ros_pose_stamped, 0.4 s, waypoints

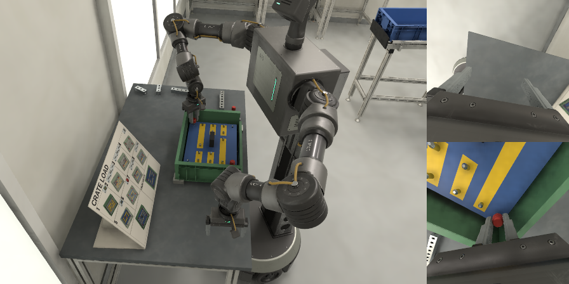R 352 -258 102, 0 0 -100, 90 44 0, 23. L 390 390 112, 0 0 -100, 96 -30 0, 110. Base. Camera 635 927 1096, -23 -69 -68, -96 27 5
right_pose: {position: {x: 0.3518, y: -0.2585, z: 0.1016}, orientation: {x: 0.529, y: 0.849, z: -0.001, w: 0.003}}
right_gripper: {position: 0.0229}
left_pose: {position: {x: 0.3899, y: 0.3905, z: 0.1121}, orientation: {x: -0.805, y: -0.594, z: 0.000, w: 0.000}}
left_gripper: {position: 0.1100}
base: {forward: 0.0000, left: 0.0000, turn_left: 0.000}

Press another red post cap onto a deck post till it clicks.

right_pose: {position: {x: 0.3521, y: -0.2583, z: 0.0883}, orientation: {x: 0.525, y: 0.851, z: 0.000, w: -0.004}}
right_gripper: {position: 0.0000}
left_pose: {position: {x: 0.3898, y: 0.3903, z: 0.1122}, orientation: {x: -0.805, y: -0.594, z: -0.001, w: 0.000}}
base: {forward: -0.0002, left: 0.0000, turn_left: 0.000}
